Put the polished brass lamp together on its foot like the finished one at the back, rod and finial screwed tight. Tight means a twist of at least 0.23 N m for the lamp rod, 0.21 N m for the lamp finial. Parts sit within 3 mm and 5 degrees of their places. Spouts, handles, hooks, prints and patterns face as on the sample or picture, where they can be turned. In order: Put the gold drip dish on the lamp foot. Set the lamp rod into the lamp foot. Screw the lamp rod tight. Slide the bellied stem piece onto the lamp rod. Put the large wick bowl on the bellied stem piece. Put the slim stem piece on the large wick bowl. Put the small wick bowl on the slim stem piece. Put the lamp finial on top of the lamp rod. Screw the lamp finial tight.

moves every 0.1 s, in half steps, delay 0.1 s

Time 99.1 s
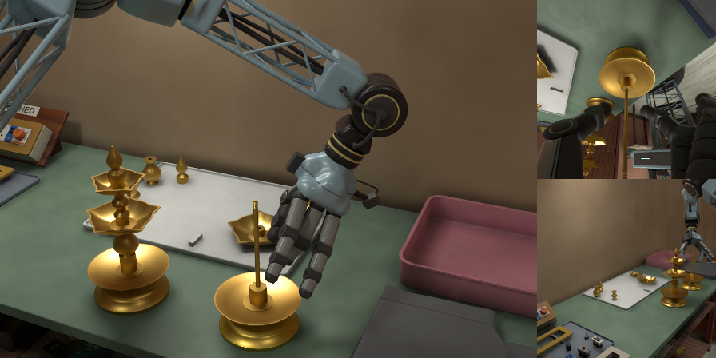C527 R502650489448585490516499401049t500462676i530616664m500535678r470617663e437540490

R478482604500430496500r500506495e444514535
R472496606502428496500
R470502606503430494500
R466506603505430494500i500501499r500501499
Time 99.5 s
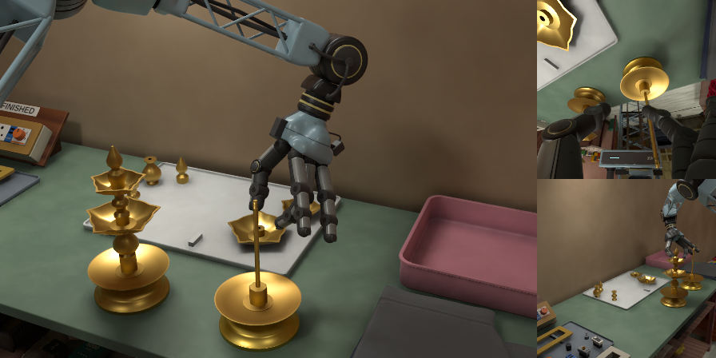C527 R498646509461586467562498421052t500461676i530624658m500536678r470624658e426542496

R464508601505430494500
R460508599504430496500e437512526
R458508598506432497500e435512524
R455508596506432497500
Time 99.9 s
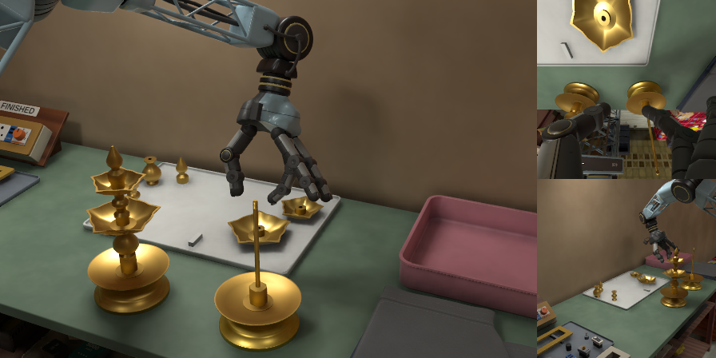C527 R491648530484588455592497461052t500461676i530624657m500536678r470625657e414544502

R453508592506430497500
R449508592506430499500
R447508589508430499500
R443508587508432501500
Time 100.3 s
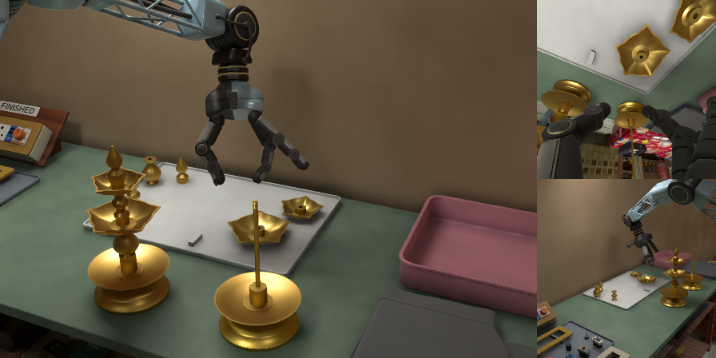C527 R481650551509590458599497516052t500461676i530625657m500536678r470625657e398545505

R442508585508432501500
R440508583508430501500e444486497
R438508580508430501500
R434506578508430503500
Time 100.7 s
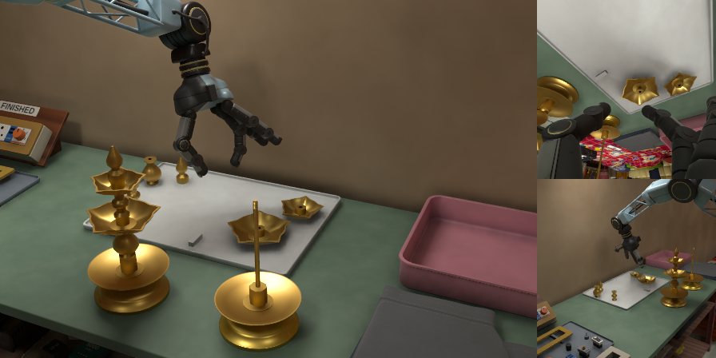C527 R469652569526592471579497561052t500461676i530625657m500536678r470625657e387542504

R434508576506432505500
R433508574506432505500
R431508572506430505500
R429506572505430507500
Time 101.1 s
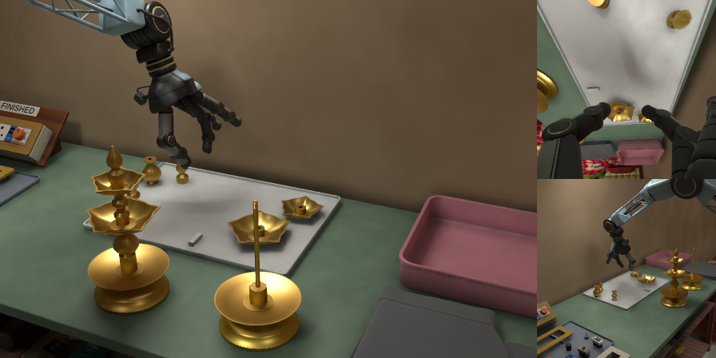C527 R455654585533594489541496591052t500461676i530625657m500536678r470625657e382538501

R429508570505430507500
R431510572505432507500
R431512570503432508500
R433514570501430508500e522502502
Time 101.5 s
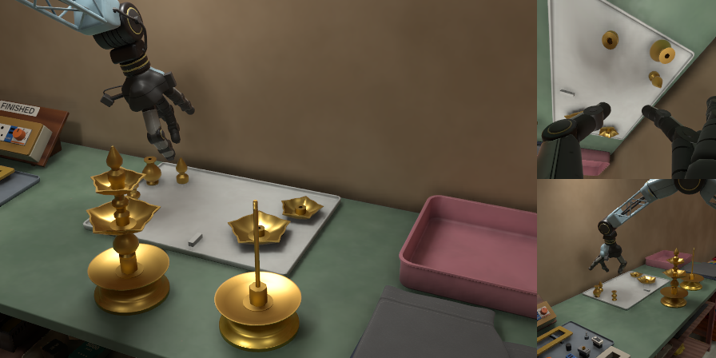C527 R442655598531595505499496600052t500461676i530625657m500536678r470625657e383536500

R435520568501430508500
R440522563501434508500
R453526552501440508500
R472530536501448506500
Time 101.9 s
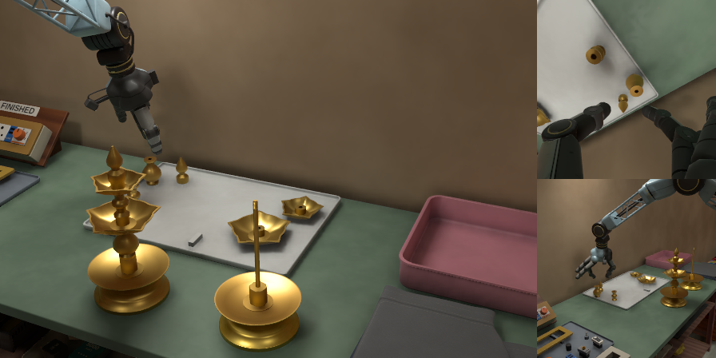C527 R428659612521596517452495588052t500461676i530625657m500536678r470625657e388538501

R486532517499460506500
R498520504500478504500
R502508500
hold
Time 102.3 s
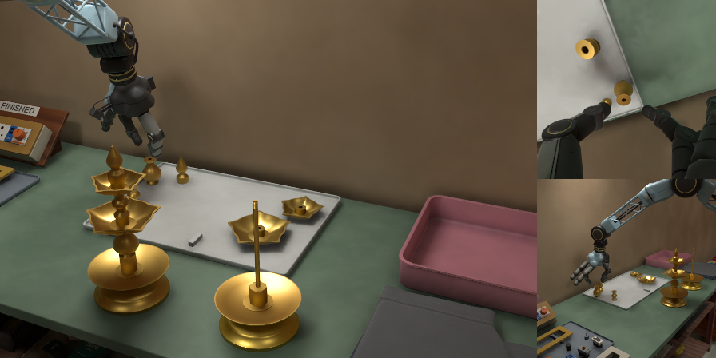C527 R425665616514597520433494574052t500461676i530625657m500536678r470625657e395541503

hold
R502500498
hold
hold
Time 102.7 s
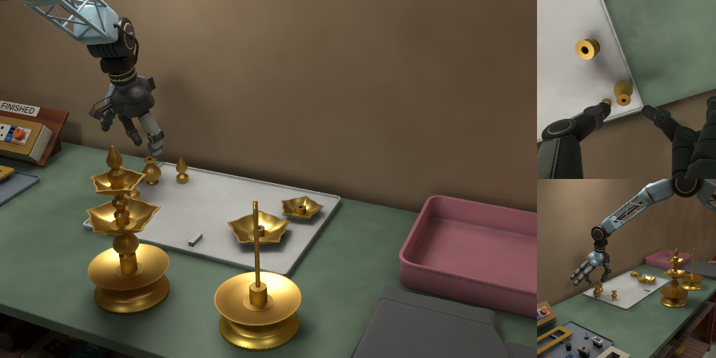C527 R425665615513597520433494574052t500461676i530625657m500536678r470625657e396541503

hold
R502508500t500501500m500499500
R504518500t500505500m500496500
R506532501
R506538501502500500500m500496500
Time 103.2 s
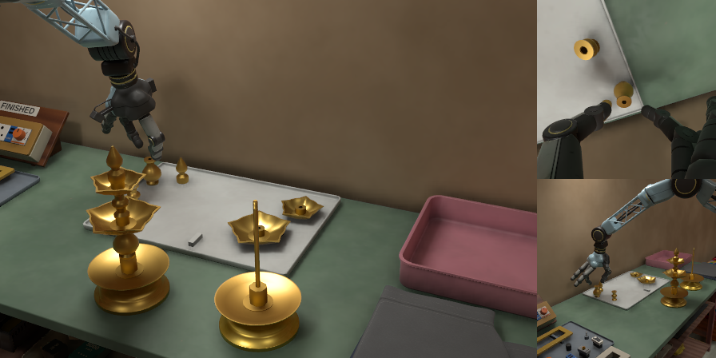C527 R426667616513597520433494574048t500464676i530625657m500534678r470625657e396542503

R504540498t500505500m500496500
R502534498m500496500
R500522500500500498500t500504500m500496500
R500512500t500504500m500496500
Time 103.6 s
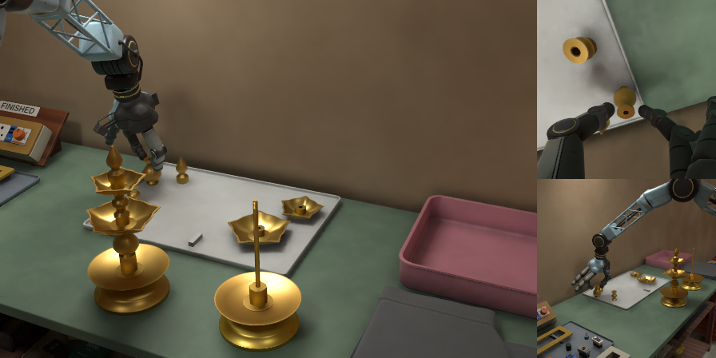C527 R426675616514597521433494574037t500469676i530625657m500529678r470625657e397546506

R500506500t500504500m500496500
Rt500504500m500496500
Rt500504500m500496500
Rt500504500m500496500
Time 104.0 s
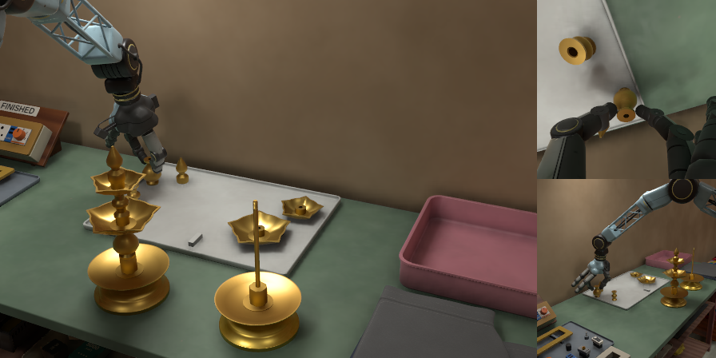C527 R426676616514597521433494574029t500473676i530625657m500525678r470625657e396547506

Rt500504500m500496500
Rt500504500m500496500
Rt500499500m500496500
Rm500496500
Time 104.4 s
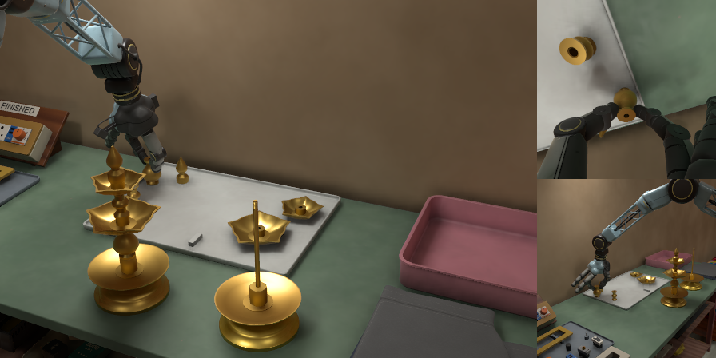C527 R426676616514597521433494574022t500476676i530625657m500521678r470625657e396546506

Rt500503499i500499501m500497499r500499501
Rt500508497i500495505m500490496r500494505
Rt500508498i500493506m500492497r500493506
Ri500493506m500492497r500492506
R500496498i500492506m500492497r500492506
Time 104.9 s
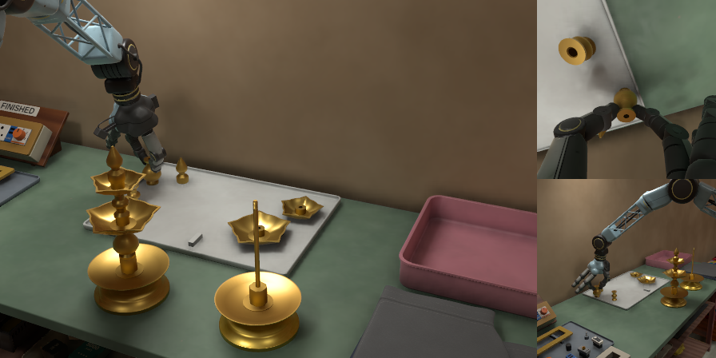C527 R426676616514597521433494574018t500477675i530619662m500519677r470619661e396547506

R502496498i500492506m500491497r500492506
Rt500506498i500492506r500492505
Rt500507498i500492505m500490497r500492505
Ri500492505m500489496r500492505
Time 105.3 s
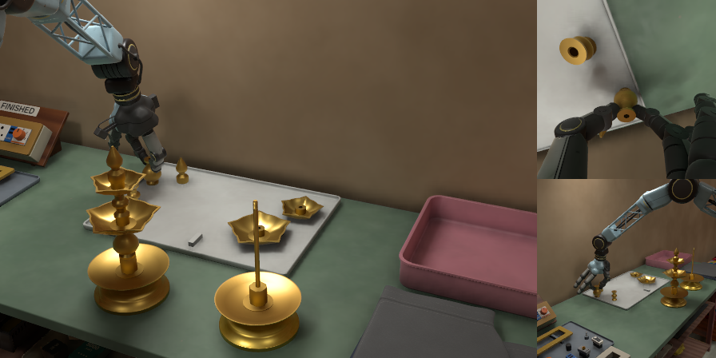C527 R427676616514597521433494574018t500477675i530612668m500519677r470611668e396546506

Rt500508498i500494504r500492505
R500488498502498500500i500493504m500488496r500492505
R500474496502494500500i500496502r500493503
R507456487500492500500t500509497i500498501m500487495
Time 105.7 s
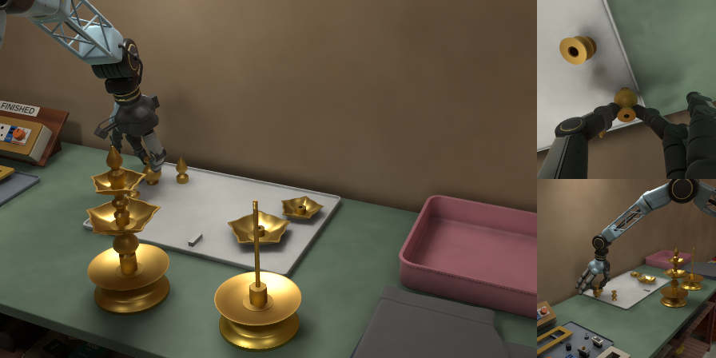C527 R427675616514597521433494574018t500478676i530603673m500519677r470601674e397546506

R517444467500488500500i500498501r500497501
R527434446500488500500t500510496m500484494r500498501
R537430425500486500500t500512496m500482493e526420440
R542434414500486500500t500513495m500480492e529418432
